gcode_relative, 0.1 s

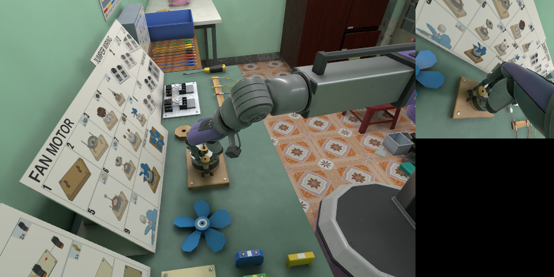R 813 76 85, -6 -16 -99, 92 -40 0, 15, tips 11 31 122, 24 63 123, 5 59 121, -8 29 64, -17 31 56. Base. Camera 816 528 538, -2 -76 -65, -99 9 -7

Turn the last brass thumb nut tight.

G91 G1 X-0.3 Y0.4 Z0.0 A0.0 B0.2 C8.9 S16.3
M100 (ring) -1.0 0.0 -1.0
M100 (little) -0.9 0.0 -1.4
